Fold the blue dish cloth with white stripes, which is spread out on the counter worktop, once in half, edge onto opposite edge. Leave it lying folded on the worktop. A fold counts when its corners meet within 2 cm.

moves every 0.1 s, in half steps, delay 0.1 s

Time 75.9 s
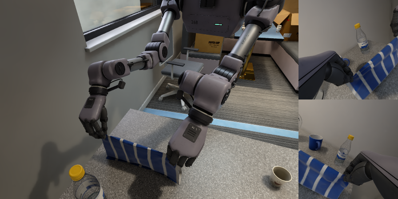C537 R455604342513597479466484407000t515540625i521553626m505551626r489547622l472548609e505569439 L513604319483598505556506582000t515460625i521448626m505449626r489453622l472451610e575588400

hold
hold
R498500498 L497500492
R497500494 L495500484
R497500492 L494502481
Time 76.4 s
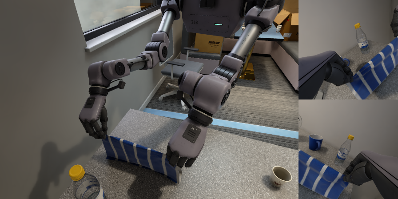C537 R455604342513597479466484407000t515540625i521553626m505551626r489547622l472548609e505569439 L513604318483598505556506582000t515460625i521448626m505449626r489453622l472451610e575588400

R497504494 L495504488
R498508498 L498510496
R500514502 L500514500
R503514510 L503516508
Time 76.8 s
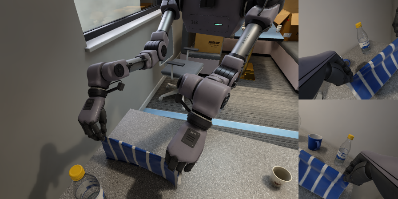C537 R454605341513597479466484407000t515540625i521553626m505551626r489547622l472548609e504567438 L512606315483598505556506582000t515460625i521448626m505449626r489453622l472451610e575586398

R506516519 L507516517
R512518529 L512522529500500502500
R517526538 L515528535498500504500
R518532546496498498500 L520534544497502510500
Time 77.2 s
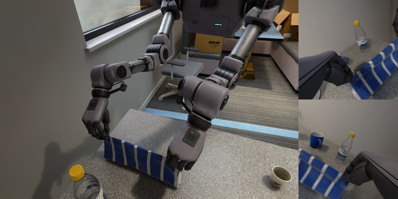C537 R456609345513597478466484408000t515540625i521553626m505551626r489547622l472548609e506572440 L514609319482598504556507582000t515460625i521448626m505449626r489453622l472451610e576589401

R520540554492498495500 L522542548497502516500
R519548558487498493500 L524550552498504522500
R519552556483498491500 L524552552498504526500
R516554549481498488500 L524552548495504532500
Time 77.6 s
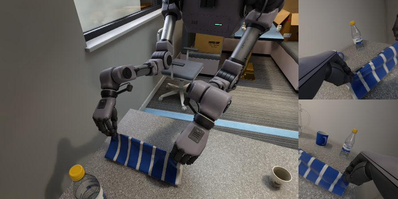C537 R460617356516595472466479408000t515540625i521553626m505551626r489547622l472548609e512584450 L518618329470595503557515581000t515460625i521448626m505449626r489453622l472451610e584598412

R515554541481496490500 L524552544495504534500
R511550535483496491500 L521548538496504530500
R508544527485498491500 L517540532496504526500
R504532518488500495500 L510530521498502520500
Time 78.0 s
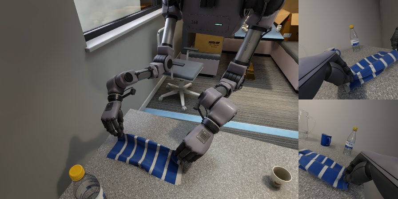C537 R463628364523589461466469411000t515540625i521553626m505551626r489547622l472548609e514594462 L522628338451587501554530579000t515460626i521448626m505449626r489453622l472451610e598605424

R503522510494500498500 L507520513499502512500
R502512504 L503510506500500506500
hold
hold
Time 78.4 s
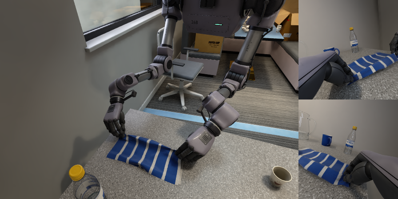C537 R464632366525587457466467412000t515540625i521552626m505551626r489547622l472548609e514597466 L523631341444583500552535578000t515460626i521448626m505449626r489453622l472451610e604607428

hold
R502498502t503521492i499486495m500494497l500501500 L502500502t502479492
R501498506t501509496i500497499m500503499r499509502l498508502 L501498506t501490496i500502499m500497499r499491502l499493501
R503496510t500487500i502517502m500517501r498524503l495525502 L503496510t500513499i502482501m500483500r498476502l495476502
R505496514t501475500i503529500m500527500r497530500l493533500 L505496512t501524500i503471500m500471501r497469500l493467500
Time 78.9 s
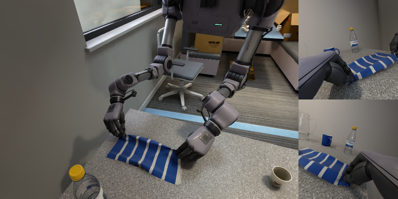C537 R464631366525587457466467412000t514540625i521552626m505552626r489549622l471550610e515597467 L523631341444583500552535578000t515460625i521447626m505448626r489451622l471450610e604607429

R507492517t501470500i503530500m500529500 L507494515t500530500i503472499m500471499
R509488517t500479499m500518499 L509488517t500521499m500483498r499490498
R505470516i501509498m500508499r499509499l499505499 L509470517m500493499r499492499l499495499
R503454516 L509452515
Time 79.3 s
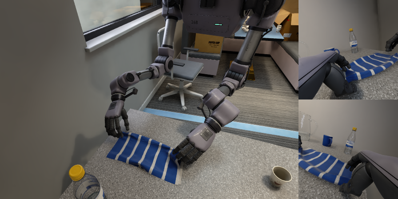C537 R465630369525587457466467412054t515512625i524581627m505583626r486578622l465582610e516599469 L524630344444583500552535578055t515487625i524418626m505417625r486421622l465418610e605607432

R493428517i500501499 L515430507
R485410517r500501500 L522412502
R477408514 L527408494
R475420512 L527418492
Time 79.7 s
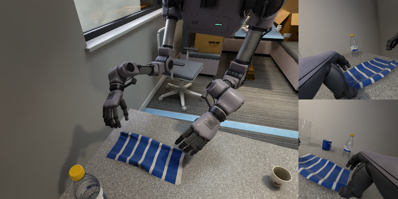C537 R464616373525587457466467412060t515509624i524584625m505584625r486585622l464585609e516599470 L527616346444583500552535578060t515490624i524416625m505415626r486415622l464416610e605607433

R483454509 L518452496500502500500
R494482503
hold
hold
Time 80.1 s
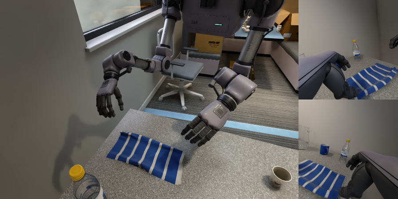C537 R461605375525587457466467412060t515509624i524584625m505584625r486585622l464585609e512598469 L531605345444583500552535578060t515490624i524416625m505415626r486415622l464416610e607607428

hold
hold
L500500500
hold
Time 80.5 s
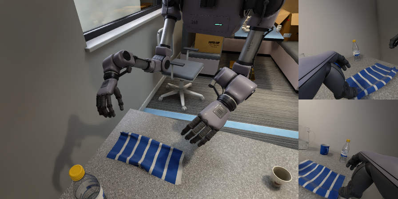C537 R461605375525587457466467412060t515509624i524584625m505584625r486585622l464585609e512598469 L531605345444583501552535578060t515490624i524416625m505415626r486415622l464416610e607607428

hold
hold
hold
hold
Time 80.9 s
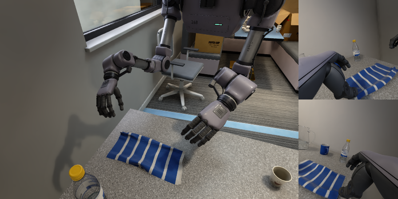C537 R461605375525587457466467412060t515509624i524584625m505584625r486585622l464585609e512598469 L531605345444583501552535578060t515490624i524416625m505415626r486415622l464416610e607607428

done
